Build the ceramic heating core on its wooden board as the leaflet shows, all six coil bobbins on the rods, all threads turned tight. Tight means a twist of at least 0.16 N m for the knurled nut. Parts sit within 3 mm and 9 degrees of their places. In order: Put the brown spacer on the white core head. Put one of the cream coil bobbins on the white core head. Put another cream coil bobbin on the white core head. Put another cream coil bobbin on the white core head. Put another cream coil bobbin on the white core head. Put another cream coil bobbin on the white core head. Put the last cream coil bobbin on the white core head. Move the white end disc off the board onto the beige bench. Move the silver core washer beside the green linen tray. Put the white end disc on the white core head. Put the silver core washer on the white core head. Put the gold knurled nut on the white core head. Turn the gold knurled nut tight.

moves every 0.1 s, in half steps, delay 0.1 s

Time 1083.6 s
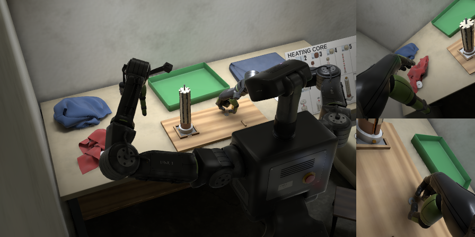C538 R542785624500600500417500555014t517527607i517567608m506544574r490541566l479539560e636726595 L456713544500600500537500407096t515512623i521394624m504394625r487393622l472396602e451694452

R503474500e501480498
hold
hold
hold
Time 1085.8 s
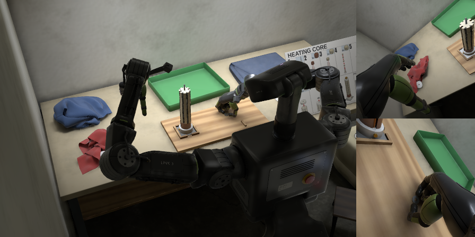C538 R542791624500600500417500555009t517529607i518562608m506544574r490541566l479539560e636729595 L456713544500600500537500407096t515512623i521394624m504394625r487393622l472396602e452694452

Rt500504500i500495500
Ri501495500
Rt501503500i501495500
Rt501503500i501495500
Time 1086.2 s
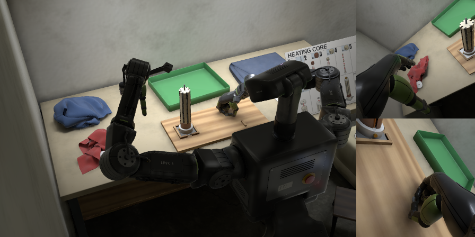C538 R542791624500600500417500555003t517533607i518557608m506544574r490541566l479539560e636729595 L456713544500600500537500407096t515512623i521394624m504394625r487393622l472396602e452694452

Rt500503500i500495500
Rt500503500
Rt500504499
Rt500504499
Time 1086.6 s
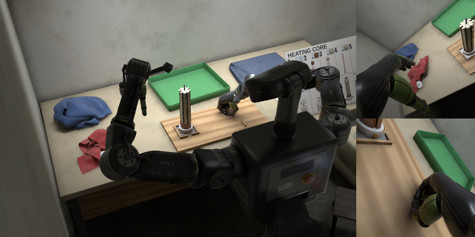C538 R542791624500600500417500555000t518537607i519551608m506544574r490541566l479539560e636729595 L456713544500600500537500407096t515512623i521394624m504394625r487393622l472396602e452694452

Rt500505500
hold
Rt500500499i500499499
Rt500502498i501497498m500500498r500500499l500500499
R503496500r500500498l500500498
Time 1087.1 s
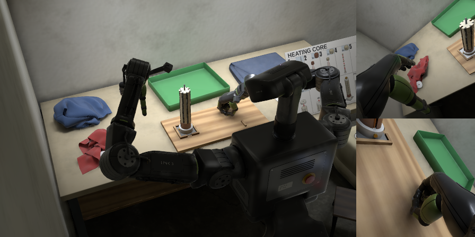C538 R542791624500600500417500555000t518539607i519552608m506544574r490541566l479539560e636729595 L456713543500600500537500407096t515512623i521394624m504394625r487393622l472396602e452694452

R503486500t500498500i500502499
R501472498t500491501i498512500m500500501r500499500l501500500
R501464498t499486501i498516500r500500502l500500502
R503462500t500487500i498516500
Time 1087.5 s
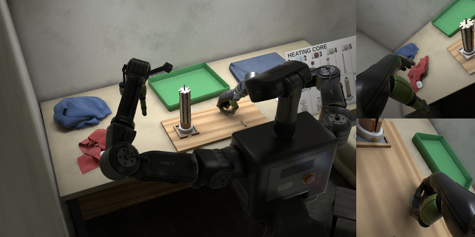C538 R542788624500600500417500555001t517535607i519557607m506544573r490540565l479539558e636728595 L456713544500600500537500407096t515512623i521394624m504394625r487393622l472396602e452694452

R503464500l500500501
R503468500t500496499
R501480498
Re497490500
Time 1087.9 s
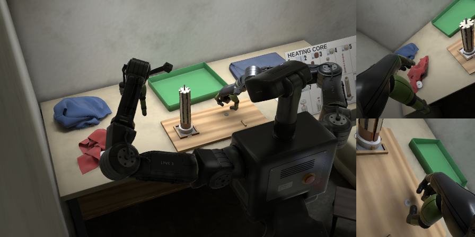C538 R542781624500600500417500555018t517524606i517570607m506544574r490541566l479539560e637725595 L456713543500600500537500407096t515512623i521394624m504394625r487393622l472396602e452694452

hold
R503498500
R503502500
R503514500
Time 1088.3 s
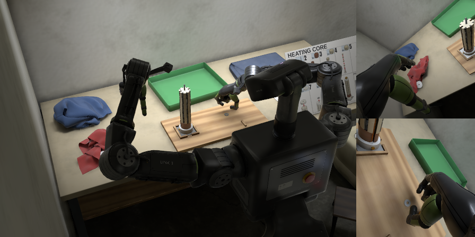C538 R542781624500600500417500555018t517524606i517570607m506544574r490541566l479539560e636724595 L456713544500600500537500407096t515512623i521394624m504394625r487393622l472396602e451694452

R503530500
R503538500
R503536500
R503528500
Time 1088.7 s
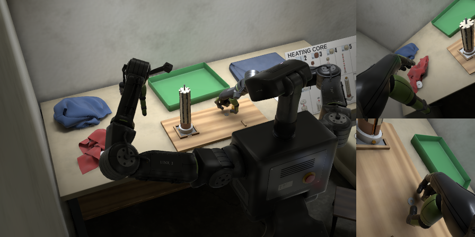C538 R542787624500600500417500555018t517524606i517570607m506544574r490541566l479539560e636727595 L456713544500600500537500407096t515512623i521394624m504394625r487393622l472396602e451694452

R503520500
hold
hold
R501498498
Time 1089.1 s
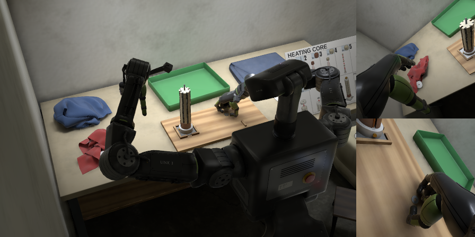C538 R542791624500600500417500555018t517524606i517570607m506544574r490541566l479539560e636729595 L456713544500600500537500407096t515512623i521394624m504394625r487393622l472396602e451694452

hold
Rt500505500i500495500
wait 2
Ri500495500
Rt500501500
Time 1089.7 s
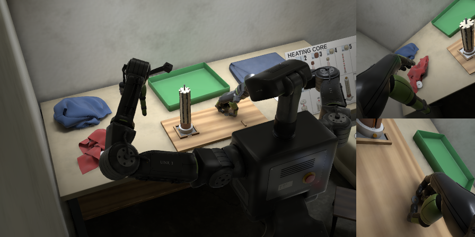C538 R542791624500600500417500555011t517528606i518565607m506544574r490541566l479539560e636729595 L456713544500600500537500407096t515512623i521394624m504394625r487393622l472396602e451694452

Rt500502500i500495500
Rt501503500i501495500
Rt501504500i501495500
Rt500504500i500495500
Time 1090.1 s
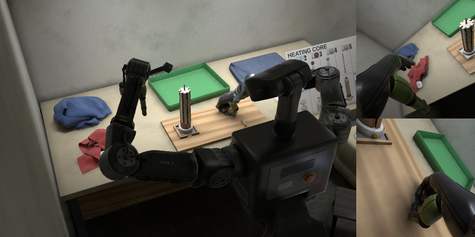C538 R542791624500600500417500555005t518531606i518559608m507544574r490541566l479539560e636729595 L456713544500600500537500407096t515512623i521394624m504394625r487393622l472396602e451694452

Rt500503500i500495500
Rt500503500i501495500
Rt500503500i501495500
Rt500503500
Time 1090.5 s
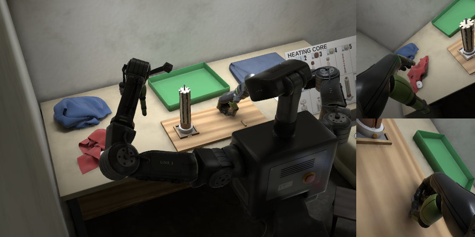C538 R542791624500600500417500555000t518535606i519554608m507544574r490541566l479539560e636729595 L456713544500600500537500407096t515512623i521394624m504394625r487393622l472396602e451694452

Rt500501499i500498499r500500499
Rt500503500i500499500r500499500
Rt500504500
hold
Rt500505500
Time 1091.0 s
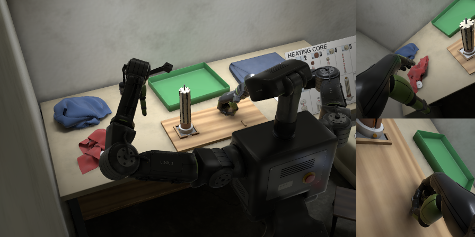C538 R542791624500600500417500555000t517540607i519552608m507544574r490540566l479539560e636729595 L456713544500600500537500407096t515512623i521394624m504394625r487393622l472396602e451694452

Rt500501499i500498499
R503496500t500501498i500497498m500500499r500501499l500500499
R503484500t500497500i500502499
R501472498t500490500i499512500m499500500
R501464498t499487500i498516500m500500501l500500501
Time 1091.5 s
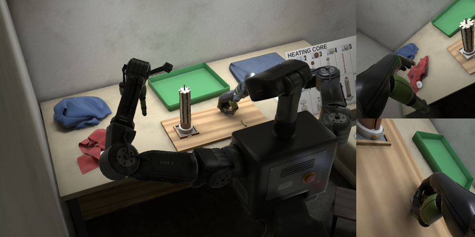C538 R542788624500600500417500555000t517537606i519554608m506544573r490541565l478539559e636728595 L456713544500600500537500407096t515512623i521394624m504394625r487393622l472396602e451694452

R503462500t500489499i498516500r500500501
R503462500t500492501m500500501e501474498
R504468498t500496501e501476498
R502480497e497490500
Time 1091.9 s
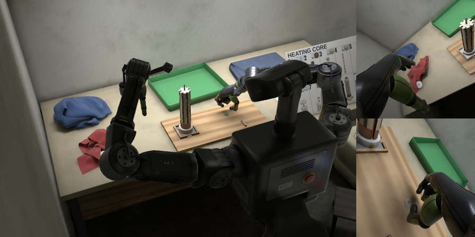C538 R542782624500600500417500555016t517525606i517570608m506544574r490541566l478539560e636725595 L456713544500600500537500407096t515512623i521394624m504394625r487393622l472396602e451694452

Rt500499500
hold
hold
R500514500
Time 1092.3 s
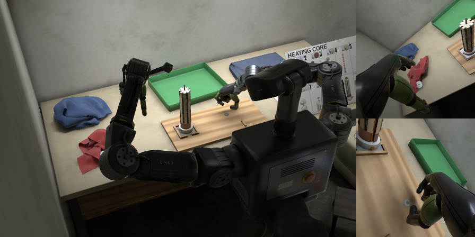C538 R542781624500600500417500555018t517524607i517570608m506544574r490541566l478539560e636723595 L456713544500600500537500407096t515512623i521394624m504394625r487393622l472396602e451694451

R500530500
R501540498
R503540500
R503530500
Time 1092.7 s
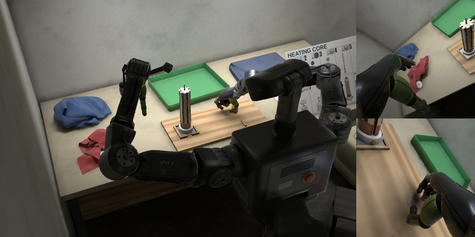C538 R541787624500600500417500555018t517524607i517570608m506544574r490541566l478539560e636726595 L456713544500600500537500407096t515512623i521394624m504394625r487393622l472396602e451694451

R501518498
R502508497
hold
hold
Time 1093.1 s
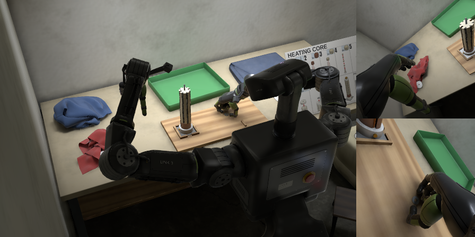C538 R542791624500600500417500555018t517524607i517570608m506544574r490541566l478539560e636729595 L456713544500600500537500407096t515512623i521394624m504394625r487393622l472396602e451694452

hold
Rt500505500i500495500
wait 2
Ri501495500
Ri500495500
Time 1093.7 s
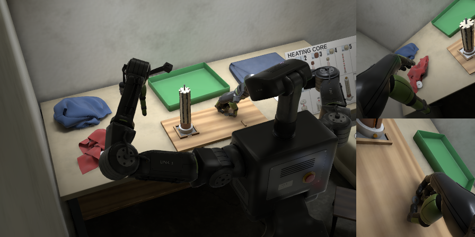C538 R542791624500600500417500555011t517529607i517566608m506544574r490541566l478539560e636729595 L456713544500600500537500407096t515512623i521394624m504394625r487393622l472396602e451694452

Rt500497500i501495500
Rt500496500i501495500
Ri501495500
Ri500495500
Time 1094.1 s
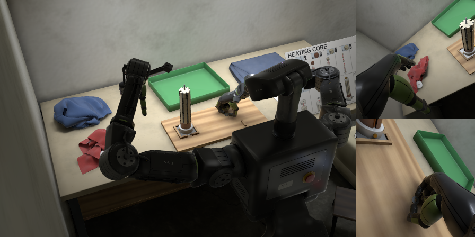C538 R542791624500600500417500555010t517527607i518561608m506543574r490541566l478539560e636729595 L456713544500600500537500407096t515512623i521394624m504394625r487393622l472396602e451694451

Ri500495500
Ri500495500
Ri501495500
Rt500503499i500499499r500500499l501500499
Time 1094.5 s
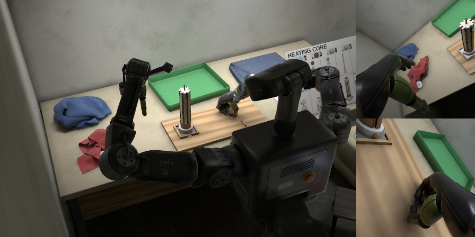C538 R542791624500600500417500555009t517525607i519555608m506543574r490541566l478539560e636729595 L456713544500600500537500407096t515512623i521394624m504394625r487393622l472396602e451694452

Rt501506499i501497498m500500497r500500497l501500498
Rl501500497
Rt500504499i500497499m500500497r500500497
Rt500504500i500499501m500500502r500500502l500500502
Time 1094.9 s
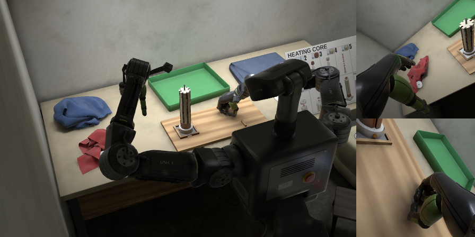C538 R542791624500600500417500555002t518530606i520551607m506544572r491541564l479539558e636729595 L456713544500600500537500407096t515512623i521394624m504394625r487393622l472396602e451694452

Rt500504501
Rt500504501l500500502
Rt500505500
Rt500505500
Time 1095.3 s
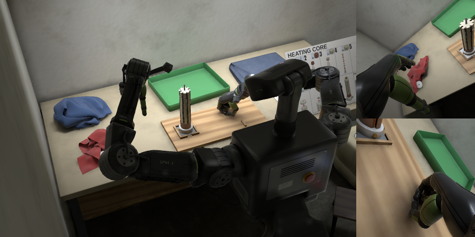C538 R542791624500600500417500555000t518535607i520551608m506543574r491540566l479539560e636729595 L456713544500600500537500407096t515512623i521394624m504394625r487393622l472396602e451694452

Rt500505500
Rt500505500
Rt500500499
Rt500502498i500497498m500500499r499500499l500500499
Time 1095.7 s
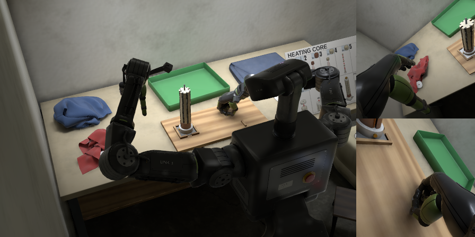C538 R542791624500600500417500555000t517540607i520552608m506544574r491541566l479539560e636729595 L456713544500600500537500407096t515512623i521394624m504394625r487393622l472396602e451694452

R503492500t500500499i500499499
R503480500t500495501i499507500
R501468498t500488501i498516500m500500501r500500501l500500501
R501462498t500487500i498517500
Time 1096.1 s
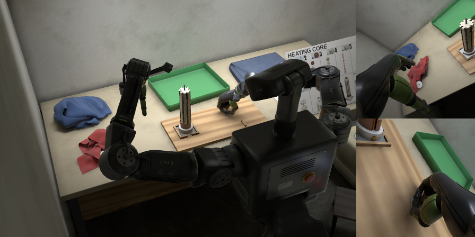C538 R542789624500600500417500555000t517537607i519554608m506544573r490540565l479539559e636728595 L456713544500600500537500407096t515512623i521394624m504394625r487393622l472396602e451694452

R503462500t499489500i498513500
R503464500t500494501
R503474500t500497500
R503486500
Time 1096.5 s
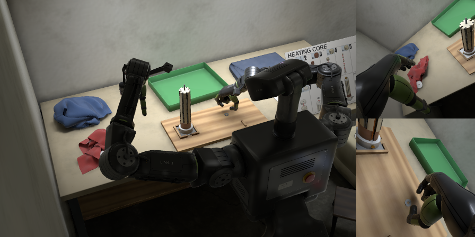C538 R541781624500600500417500555018t517524607i517570608m506543574r490540566l478539560e636725595 L456713543500600500537500407096t515512623i521394624m504394625r487393622l472396602e451694452

hold
hold
R501516498e497502500
R502532497e497506500
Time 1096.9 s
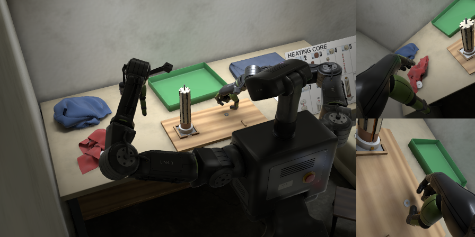C538 R542782624500600500417500555018t517524607i517570608m506543574r490540566l478539560e636725595 L456713543500600500537500407096t515512623i521394624m504394625r487393622l472396602e451694451

R502538497
R504536498
R503528500
R503520500
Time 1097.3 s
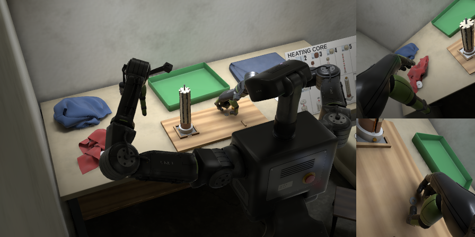C538 R542789624500600500417500555018t517524607i517570608m506543574r490540566l478539560e636727595 L456713544500600500537500407096t515512623i521394624m504394625r487393622l472396602e451694452

hold
R501500498
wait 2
Rt500505500i500495500
hold
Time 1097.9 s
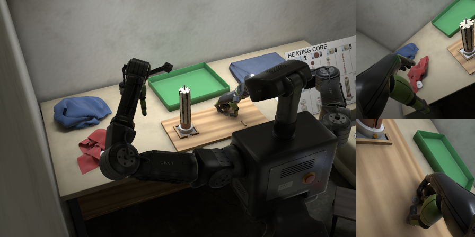C538 R542791624500600500417500555018t517524607i517570608m506543574r490540566l478539560e636729595 L456713544500600500537500407096t515512623i521394624m504394625r487393622l472396602e451694452

Ri500495500
Ri500495500
Rt500501500i500495500
Rt500502500i500495500
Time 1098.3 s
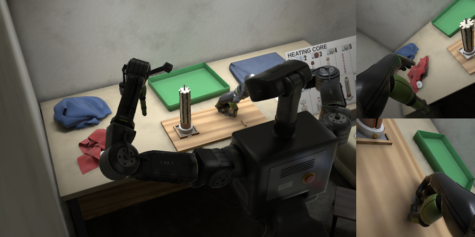C538 R542791624500600500417500555010t517529607i518564608m506543574r490540566l478539560e636729595 L456713544500600500537500407096t515512623i521394624m504394625r487393622l472396602e451694452

Rt500503500i500495500
Rt500504500i500495500
Ri501495500
Rt501504500i501494500
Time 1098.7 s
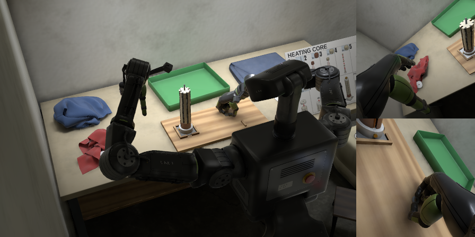C538 R542791624500600500417500555004t517532607i518558608m506543574r490540566l478539560e636729595 L456713544500600500537500407096t515512623i521394624m504394625r487393622l472396602e451694452

Ri501495500
Rt500503499i500495499
Rt500503499i500497499
Rt499503500
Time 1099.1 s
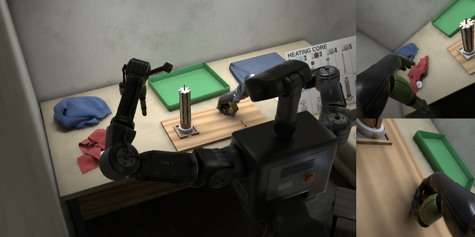C538 R542791624500600500417500555000t518536606i519552608m506543574r490540566l478539560e636729595 L456713544500600500537500407096t515512623i521394624m504394625r487393622l472396602e451694452

Rt500503500i500499500
Rt500504500
Rt500505500
Rt500502500
Rt501502498i501497498m500500499r500500499l500500499
